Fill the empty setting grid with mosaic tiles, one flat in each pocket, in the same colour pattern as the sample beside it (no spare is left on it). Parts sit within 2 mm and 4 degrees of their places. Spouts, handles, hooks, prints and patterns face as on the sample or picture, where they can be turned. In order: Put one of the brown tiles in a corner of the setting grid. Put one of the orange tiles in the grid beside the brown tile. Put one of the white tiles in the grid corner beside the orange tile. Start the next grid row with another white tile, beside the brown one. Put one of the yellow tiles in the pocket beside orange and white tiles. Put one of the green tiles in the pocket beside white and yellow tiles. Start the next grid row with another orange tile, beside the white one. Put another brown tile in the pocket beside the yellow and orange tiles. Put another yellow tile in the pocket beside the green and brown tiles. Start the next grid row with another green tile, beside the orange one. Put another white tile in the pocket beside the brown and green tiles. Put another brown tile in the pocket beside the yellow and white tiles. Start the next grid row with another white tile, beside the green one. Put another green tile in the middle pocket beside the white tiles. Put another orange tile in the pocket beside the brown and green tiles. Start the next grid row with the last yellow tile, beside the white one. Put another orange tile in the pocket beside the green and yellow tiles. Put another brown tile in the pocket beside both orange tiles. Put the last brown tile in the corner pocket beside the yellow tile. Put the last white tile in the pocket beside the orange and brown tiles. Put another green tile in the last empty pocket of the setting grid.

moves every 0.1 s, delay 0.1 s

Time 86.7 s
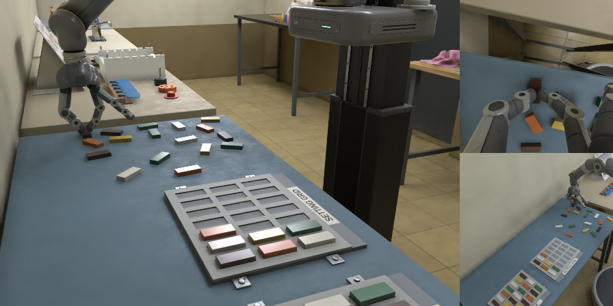C521 R401601551502600500588498547001t500487676i530623658m500512678r470622659e481475549

R501496499i500492506r500492506
R503490496500498500500i500492506r500492506
R507485492500495500500i500492506r500492506
R514483484500492499500i500492505r500492505
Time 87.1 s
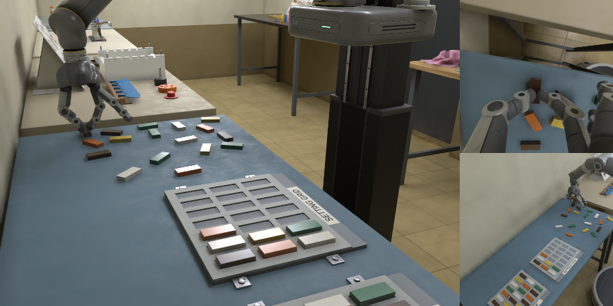C521 R402599551502600500588498548001t500487675i530615665m500511678r470614665e481473549

R520482476501490499500i500492505r500492505e511472490
R527483469501488499500i500492505r500492505
R532485464500488499500i500492505r500492505
R534487462500489499500
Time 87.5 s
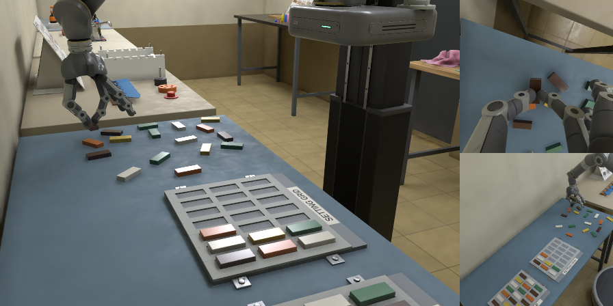C521 R410592541502600501579497561001t500487675i530606671m500511678r470605671e486461544

R533489462500489499500
R533491462500488499500
R534493461500488498500
R534494461500489498500
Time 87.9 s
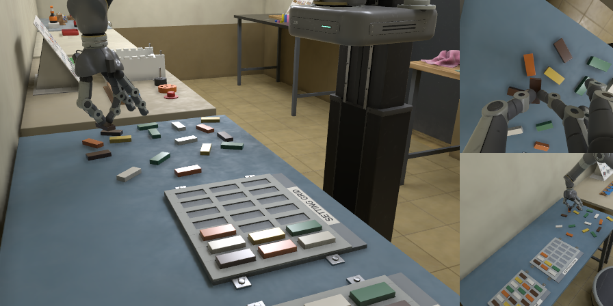C521 R425587524502600502567497574001t500487675i530600675m500511678r470599675e494449536

R534495461501489499500e516486483
R534495461501488499500
R534496462500488499500
R534497461500489499500
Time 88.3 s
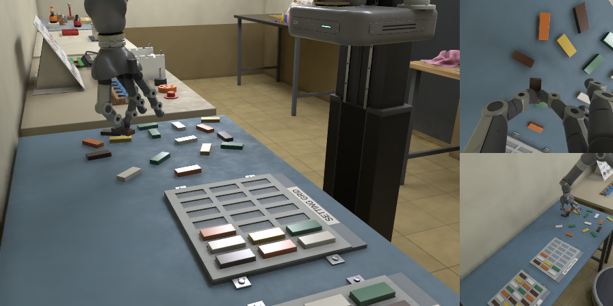C521 R441584507503600503553496585001t500487675i530600675m500511678r470599675e502443528

R534497461500489499500
R534498461500488499500
R534498462501488499500
R534499461501489499500e516497483
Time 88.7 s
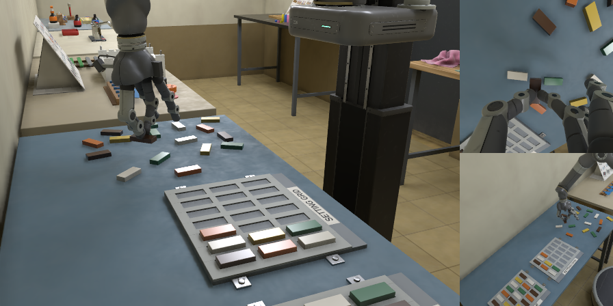C521 R458583487504600504534495594001t500487675i530600675m500511678r470599675e511439516

R534500461500489499500
R534500462500489499500
R534500461500488499500
R535501461500488500500
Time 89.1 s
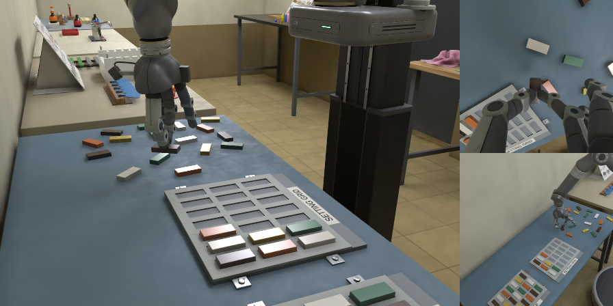C521 R473583470504600506517494598001t500487675i530600675m500511678r470599675e519439508

R534502462500489500500
R534503462500489500500e514506481
R534503461500488499500e514508481
R534504461500488499500e515510480
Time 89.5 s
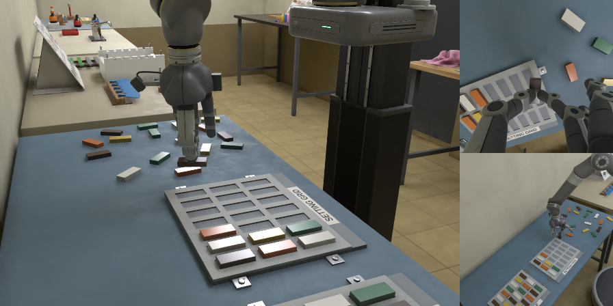C521 R489584453503600507499493600001t500487675i530600675m500511678r470599675e526441499

R534505461501489500500e515512480
R534507461500489500500
R533509463500488500500
R529510467500488500500
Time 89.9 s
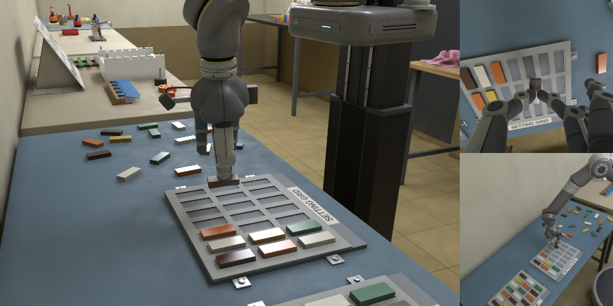C521 R502586437502600508484492598001t500487675i530600675m500511678r470599675e531446493

R526511471500489500500
R519512479500491500500
R512512486500494500500
R506509493499497500500
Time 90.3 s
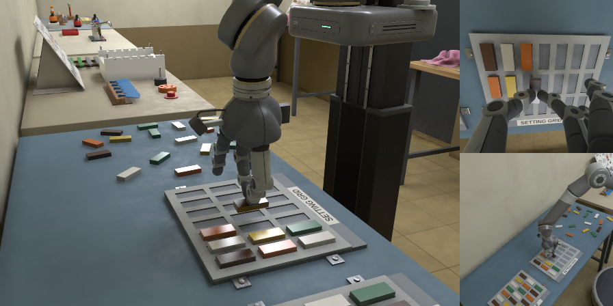C521 R513591425501600510467491594001t500487675i530600675m500511678r470599675e537453485

R503506497499498500500
R501503499
hold
hold
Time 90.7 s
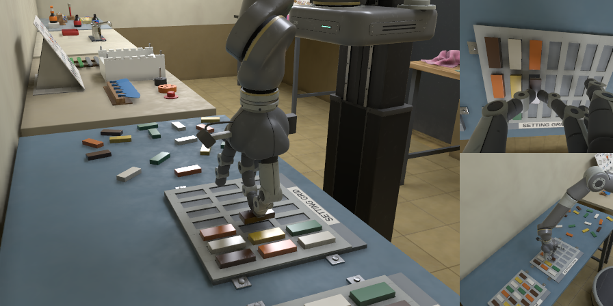C521 R515595422500600509464492593001t500487675i530600675m500511678r470599675e538456483

R499500501
hold
hold
R500504500
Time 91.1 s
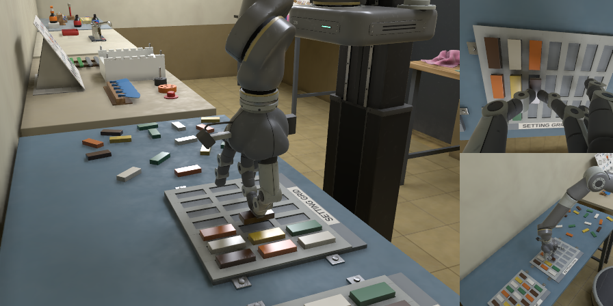C521 R515595423500600509464492593001t500487675i530600675m500511678r470599675e538456483

R500509499
R500509499
R499505499
R499502499
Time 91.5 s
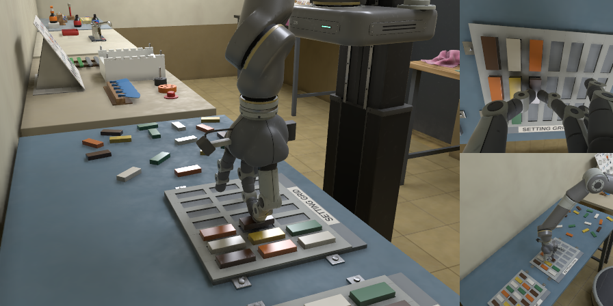C521 R515598422500600509464492593001t500487675i530600675m500511678r470599675e537459482

R499501499499500500500
R500502500496500500500
R500502502494500500500
R500501503494500500500
